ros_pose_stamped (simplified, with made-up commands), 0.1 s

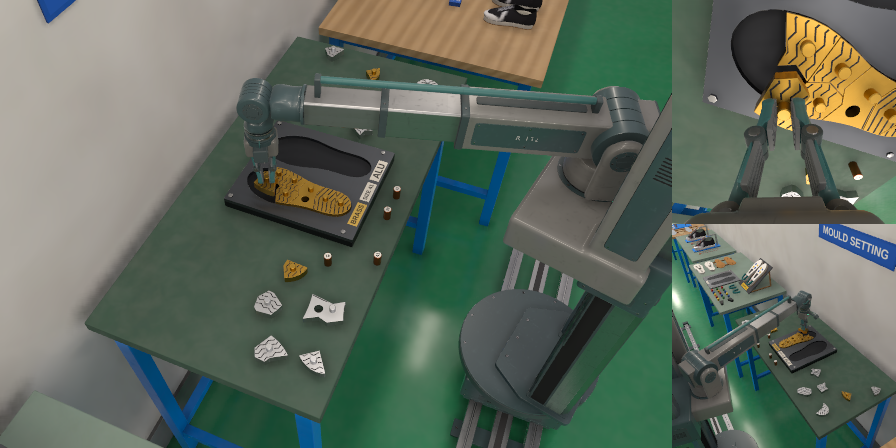R 689 363 939, 0 0 -100, -80 -61 0, 13. Base. Camera -13 1063 2009, 36 -50 -79, -82 -58 -1
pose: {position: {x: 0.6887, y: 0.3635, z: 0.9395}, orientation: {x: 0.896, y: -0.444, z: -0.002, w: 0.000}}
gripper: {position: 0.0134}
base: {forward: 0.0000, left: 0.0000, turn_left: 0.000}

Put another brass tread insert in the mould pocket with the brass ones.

pose: {position: {x: 0.6887, y: 0.3635, z: 0.9211}, orientation: {x: 0.895, y: -0.446, z: -0.002, w: 0.000}}
gripper: {position: 0.0000}
base: {forward: 0.0000, left: -0.0001, turn_left: 0.000}
